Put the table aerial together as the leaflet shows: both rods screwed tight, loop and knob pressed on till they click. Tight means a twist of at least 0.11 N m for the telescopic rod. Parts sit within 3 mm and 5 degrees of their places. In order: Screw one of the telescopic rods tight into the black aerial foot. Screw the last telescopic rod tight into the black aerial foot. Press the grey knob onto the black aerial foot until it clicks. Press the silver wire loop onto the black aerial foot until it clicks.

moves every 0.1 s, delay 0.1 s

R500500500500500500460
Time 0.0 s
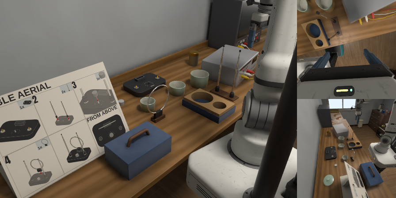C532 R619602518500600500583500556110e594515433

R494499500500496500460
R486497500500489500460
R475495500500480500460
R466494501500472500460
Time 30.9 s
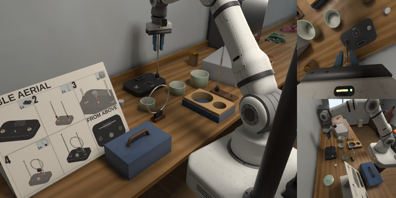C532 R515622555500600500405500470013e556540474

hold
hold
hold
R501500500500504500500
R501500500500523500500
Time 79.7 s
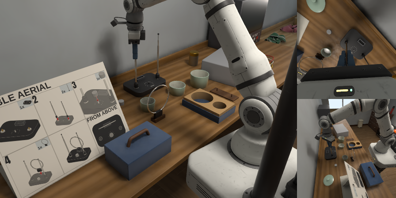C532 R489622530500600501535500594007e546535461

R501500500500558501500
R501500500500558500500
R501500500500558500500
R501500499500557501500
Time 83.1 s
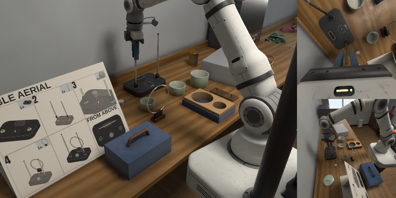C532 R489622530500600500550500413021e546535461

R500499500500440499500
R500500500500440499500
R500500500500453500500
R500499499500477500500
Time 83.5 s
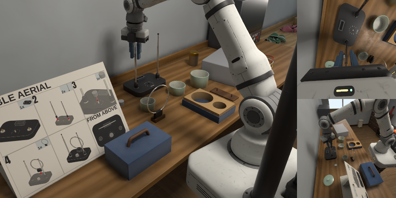C532 R489622530500600501598500482021e546535461

R500500500500494500500
hold
R501500500
R501499500500500500479
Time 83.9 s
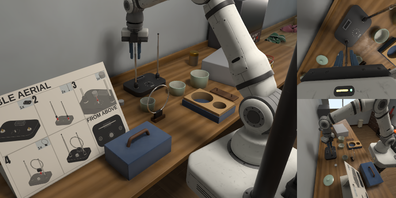C532 R489622530500600500600500493021e546535461

hold
R500500500
hold
hold
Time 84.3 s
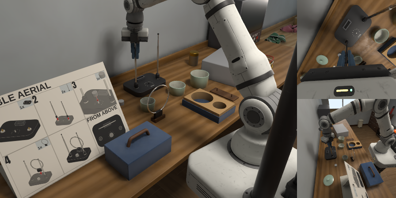C532 R489622530500600501600500494007e546535461

hold
R500500500500512500500
R500500500500533500500
R500500500500547500500
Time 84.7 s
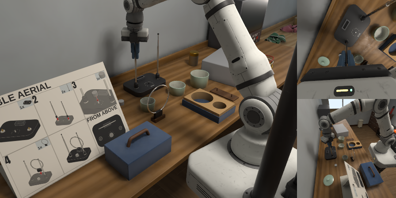C532 R489622530500600501596500472007e546535462

R500501500500552501500
R500501500500553501500
R500501499500553501500
R500501500500541501500
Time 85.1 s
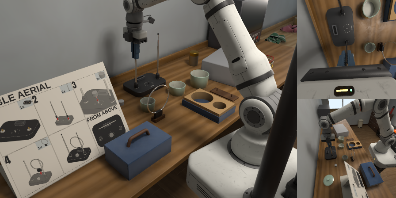C532 R489622530501600501549500413007e546535462

R500501500500521501500
hold
hold
R500501500500500500526
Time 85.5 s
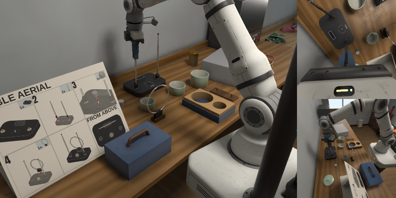C532 R489622530500600500532500405007e546535462

hold
hold
hold
hold
hold
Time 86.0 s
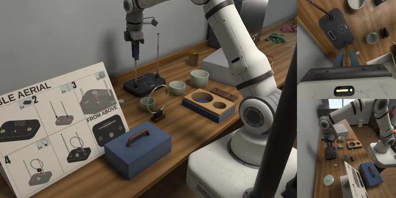C532 R489622530500600500532500405031e546536462

hold
hold
R501499499502492496500
R502499499504484491500
R502499500508475486500
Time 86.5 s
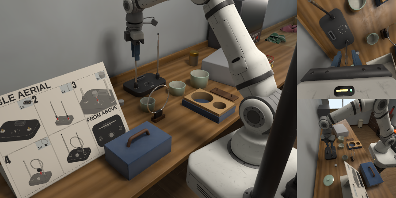C532 R490622530504600502539500408033e545536461

R503499501511469483500
R502499501514466483500
R501498501517466484500
R500497502518467487500
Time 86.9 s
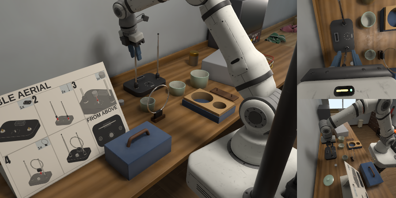C532 R490622531522593530580501440033e542534454

R498500502517470490500
R498516502513478494500
R498534501508486497500
R499550501504493498500
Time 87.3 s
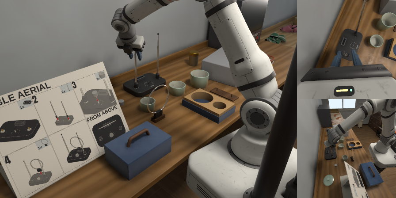C532 R490628531516583554596500470033e542531449

R500556500
R500554500
R500546500
R500534499
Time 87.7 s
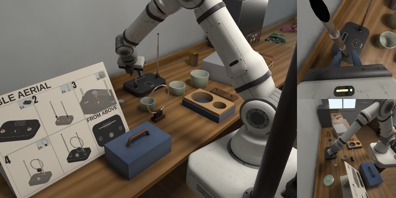C532 R490648532516582555596500473033e534540456

R500522499
R500510500
hold
hold
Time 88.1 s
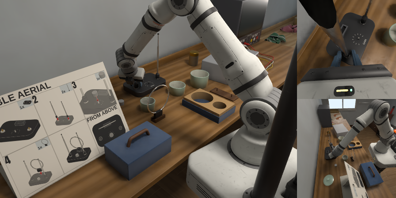C532 R489656532516582555596500472033e531542457

hold
hold
R500500500500500500467
hold
hold
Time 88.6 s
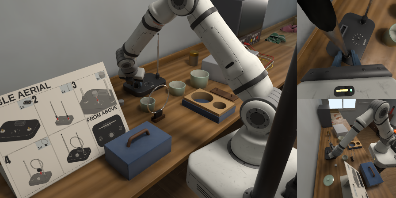C532 R490656532516582555596500472020e532542457

hold
hold
hold
R500499500500503501500
R500499500500507501500
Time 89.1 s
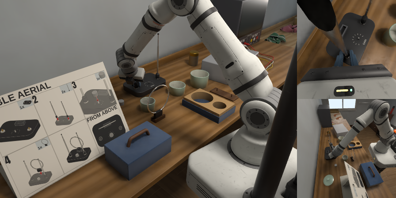C532 R490656532517582555596500471019e531543457

R501499499500512500500
R501499499500515500500
R501500499500517501500
R501500499500518501500
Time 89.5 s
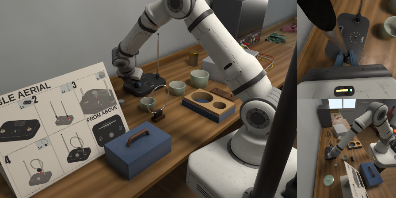C532 R490656531527582551588500452019e528546459

R501500499500518501500
R501500499500518501500
R500500500500516500500
R500499500500514500500
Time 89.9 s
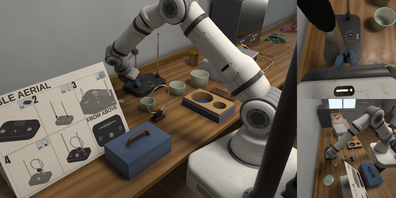C532 R490656531539582542574500433020e525551461

R501499500500511501500
R501500500500506501500
hold
hold
